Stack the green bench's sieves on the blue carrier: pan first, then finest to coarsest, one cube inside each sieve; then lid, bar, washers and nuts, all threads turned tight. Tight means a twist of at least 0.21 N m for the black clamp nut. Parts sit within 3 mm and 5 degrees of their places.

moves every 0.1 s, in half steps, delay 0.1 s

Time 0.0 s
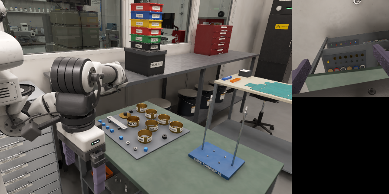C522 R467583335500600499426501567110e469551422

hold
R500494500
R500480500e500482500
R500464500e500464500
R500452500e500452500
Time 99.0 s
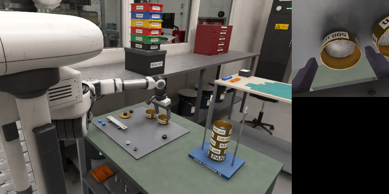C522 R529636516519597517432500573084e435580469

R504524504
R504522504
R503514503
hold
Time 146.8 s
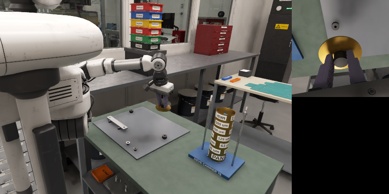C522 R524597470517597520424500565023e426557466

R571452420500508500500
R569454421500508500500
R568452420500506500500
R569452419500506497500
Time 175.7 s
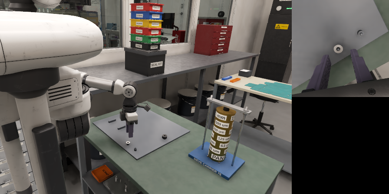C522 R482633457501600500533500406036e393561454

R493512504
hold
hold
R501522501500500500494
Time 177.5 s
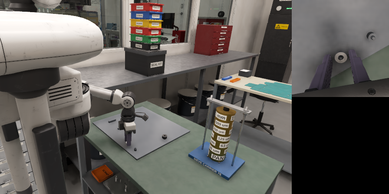C522 R481645458500600500533500406030e392567454

hold
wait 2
R503488500
R506466500
R519446497
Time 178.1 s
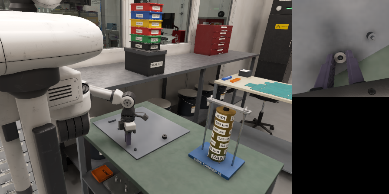C522 R481645458500600500533500406020e392567454

R538434495
R560428495
R573426494501500501500e566470532
R577426493
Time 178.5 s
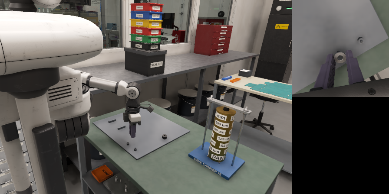C522 R488632457500600500533500406020e398561457

R578424491
R578424491
R578424491
R577424493
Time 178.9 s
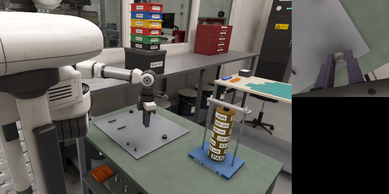C522 R504616456500600500533500406020e415553462

R577424493
R578424491
R578424491501500499500
R578424491
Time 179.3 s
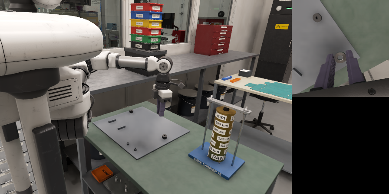C522 R520600454500600499533500406020e431545464

R578422491
R577422493
R577424493
R580424493
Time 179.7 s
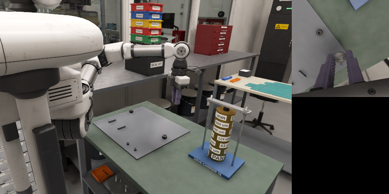C522 R536583452500600500533500406020e448538462

R581426491
R585434490501500499500
R590446489
R588466490
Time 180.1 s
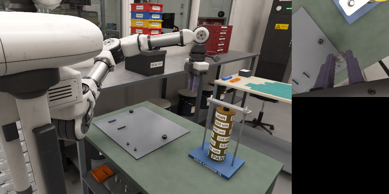C522 R553568451500600499533500406020e466532455

R581490491
R560512495
R536528498
R517528501
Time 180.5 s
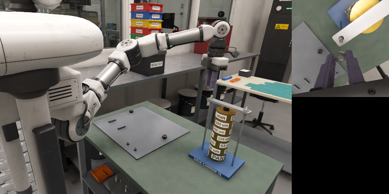C522 R569565449499600499533500406020e483532448

R506516500
hold
hold
hold
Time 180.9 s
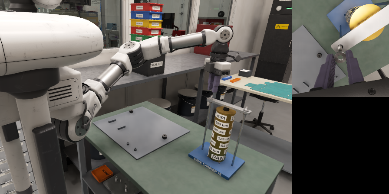C522 R572569449500600500533500406020e485534448

R500502500
R500508500
R501512501
R501512501
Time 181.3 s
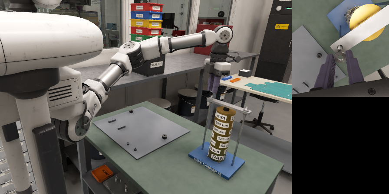C522 R572570448500600500533500406020e484534448

R501512501
R500512500
R500512500
R500512500
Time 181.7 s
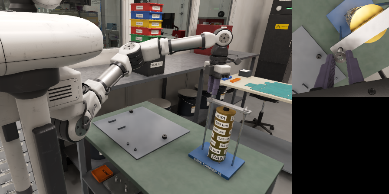C522 R572572449500600500533500406020e484535449

R500512500
R500512500
R500512500
R500512500
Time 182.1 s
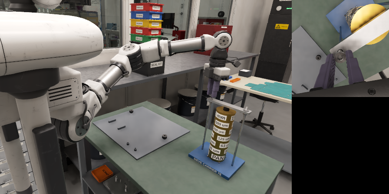C522 R572575449500600500533500406020e484536450

R500512500
R500512500
R500512500
R500512500
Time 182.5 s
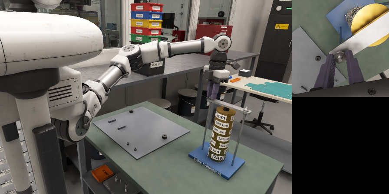C522 R572577449500600500533500406020e484537450

R500508500
R500504500
hold
hold
R500500500
hold
hold
hold
R500500500500500500516
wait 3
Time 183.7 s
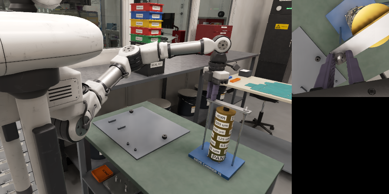C522 R572578449500600500533500406020e483537451

hold
hold
R500494500
R499478501
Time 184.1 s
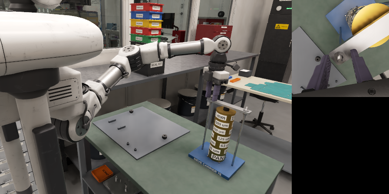C522 R572578449500600500533500406036e483537451

R494464503
R482466510501496501500
R465478521501494501500
R446496533500490500500
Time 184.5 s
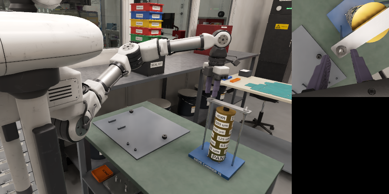C522 R570572449500600500534500406036e483535450

R431514540500488500500
R428538543500486500500
R433562539499486501500
R440584535499486501500
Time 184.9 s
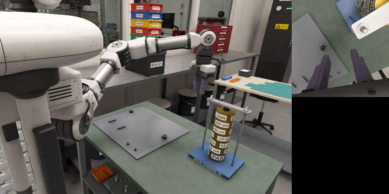C522 R558575457500600501542501409036e469535456

R447594531499486501500
R450598529500486500500
R453598529500488500500
R452598527500488500500
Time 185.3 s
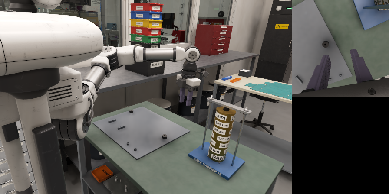C522 R546593464500600500551500414036e456542462

R452598527499488499500
R452598527499486499500
R455598527500486500500
R458594525500488500500
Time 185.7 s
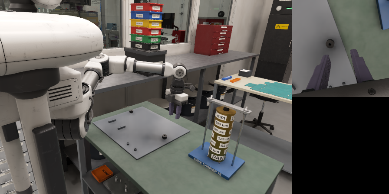C522 R536614469500600500558500419036e446550466

R462588521500490500500
R472570517500492500500
R484550509
R494526503
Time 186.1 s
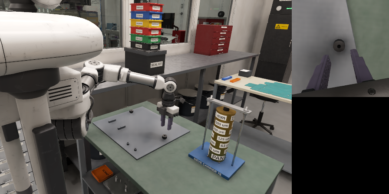C522 R528632474500600500565500424036e439558468

hold
hold
R501508501500488500500
R503520500500478500500
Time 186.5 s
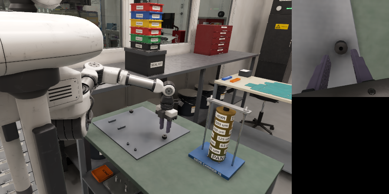C522 R528635474500600500565500424036e439560468

R503536500500474500500
R503544500500476500500
R501542499500484500500
R501532499
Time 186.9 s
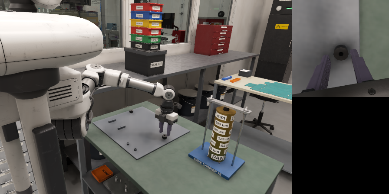C522 R528642474500600500576500436036e440563469

R500518500
hold
hold
hold
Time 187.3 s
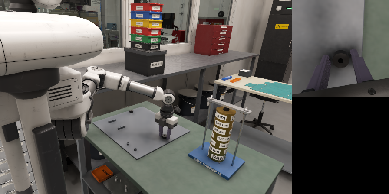C522 R528646474500600500578500438036e441565469

R500500500500500500480
hold
hold
hold
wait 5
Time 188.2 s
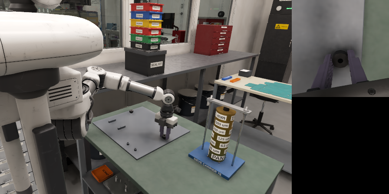C522 R528646474500600500578500438026e441565469

hold
R501486499
R503462497
R512432489
R527412479500498500500
R538402471500496500500
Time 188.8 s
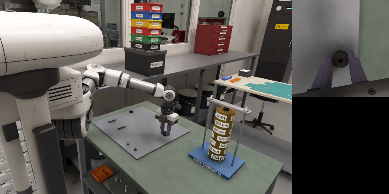C522 R529639473500600500578500438026e441561468

R543400467500496500500e534458490
R543398467500496500500
R543398467500496500500
R544398465500496500500
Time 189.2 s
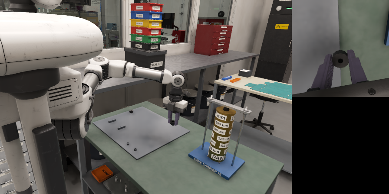C522 R538618467500600500580500440025e447552466

R544400465500496500500
R543400467500496500500
R543398467500496500500
R544398465500496500500
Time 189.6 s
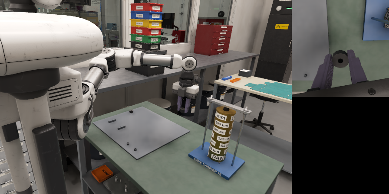C522 R547597460501600500582500442025e456542462

R544398465500496500500e558480477
R546402464501496501500e564486475
R550406463500496500500
R560418454500494500500
